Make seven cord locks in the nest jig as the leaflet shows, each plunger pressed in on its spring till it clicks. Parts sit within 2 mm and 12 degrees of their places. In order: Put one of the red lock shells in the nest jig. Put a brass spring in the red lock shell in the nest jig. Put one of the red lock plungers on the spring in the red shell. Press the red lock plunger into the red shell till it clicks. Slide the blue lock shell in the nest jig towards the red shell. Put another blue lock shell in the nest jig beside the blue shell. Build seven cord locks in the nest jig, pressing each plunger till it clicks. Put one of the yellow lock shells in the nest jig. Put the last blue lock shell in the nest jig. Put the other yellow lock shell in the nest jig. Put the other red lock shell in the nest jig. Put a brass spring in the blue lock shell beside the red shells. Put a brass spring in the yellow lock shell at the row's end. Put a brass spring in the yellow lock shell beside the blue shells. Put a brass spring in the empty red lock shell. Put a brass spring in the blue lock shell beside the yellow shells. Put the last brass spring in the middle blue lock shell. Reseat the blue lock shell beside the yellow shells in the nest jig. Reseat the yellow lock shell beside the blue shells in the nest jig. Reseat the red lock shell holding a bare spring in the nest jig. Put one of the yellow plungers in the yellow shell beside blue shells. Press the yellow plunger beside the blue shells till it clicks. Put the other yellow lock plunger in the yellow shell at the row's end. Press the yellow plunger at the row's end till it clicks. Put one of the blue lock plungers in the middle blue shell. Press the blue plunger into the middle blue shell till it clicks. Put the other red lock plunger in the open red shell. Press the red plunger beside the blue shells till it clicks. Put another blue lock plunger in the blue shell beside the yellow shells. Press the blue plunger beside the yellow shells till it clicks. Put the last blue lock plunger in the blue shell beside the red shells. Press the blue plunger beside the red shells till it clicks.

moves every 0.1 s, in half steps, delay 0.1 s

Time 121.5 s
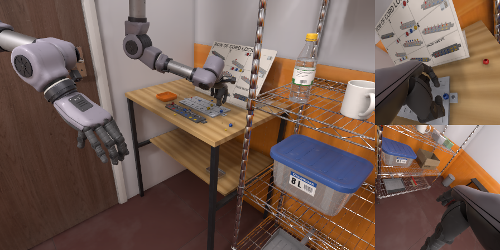C527 R448576372500600500594500465096t515488623i526605624m505606625r484606622l460602603e358505418 L538607511500600499465499406009t515471608i522437610m505456574r489460566l473462560e451538502

hold
hold
hold
hold
L500508500502492500500
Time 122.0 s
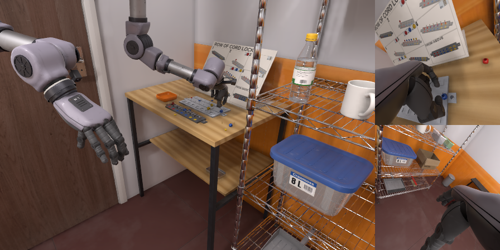C527 R448576372500600500594500465096t515488623i526605624m505606625r484606622l460602603e358505418 L538608511500600499465499406009t515471608i522437610m505456574r489460566l473462560e451538502

L500516500502484500500
L502520498
L502518498500496500500
L498516500
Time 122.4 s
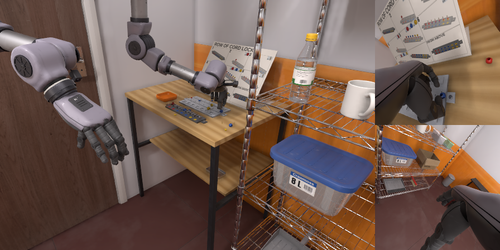C527 R448575371500600500594500465096t515488623i526605624m505606625r484606622l460602603e358505418 L538610510500600500472500404009t515471608i522437610m505456574r489460566l473462560e453539501

L498512500
L500510500
L502506500
hold
